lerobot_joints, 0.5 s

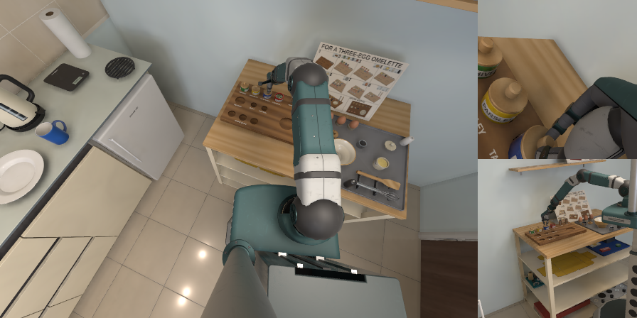R joints -5 70 64 9 0, 782 81 934, 0 0 -100, 100 9 0, 4, tips 17 32 124, 17 57 126, 6 45 63. Torso joints 800. Base. Camera -3 178 1727, 39 4 -92, 10 -100 0
{"j1.pos": -5.2, "j2.pos": 70.4, "j3.pos": 63.8, "j4.pos": 8.7, "j5.pos": -0.2, "grip.pos": 4, "thumb_x.pos": 17.4, "thumb_y.pos": 31.6, "thumb_z.pos": 124.2, "index_x.pos": 16.8, "index_y.pos": 56.8, "index_z.pos": 125.8, "middle_x.pos": 6.1, "middle_y.pos": 44.9, "middle_z.pos": 62.7, "t1.pos": 799.7, "forward.pos": 0.0, "left.pos": 0.0, "turn_left.pos": 0.0}

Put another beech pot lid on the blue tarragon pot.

{"j1.pos": -5.3, "j2.pos": 69.7, "j3.pos": 64.3, "j4.pos": 8.9, "j5.pos": -0.1, "grip.pos": 24, "thumb_x.pos": 16.4, "thumb_y.pos": 19.7, "thumb_z.pos": 124.4, "index_x.pos": 15.7, "index_y.pos": 72.2, "index_z.pos": 125.0, "middle_x.pos": 6.2, "middle_y.pos": 44.4, "middle_z.pos": 67.1, "t1.pos": 799.7, "forward.pos": 0.0, "left.pos": 0.0, "turn_left.pos": 0.0}
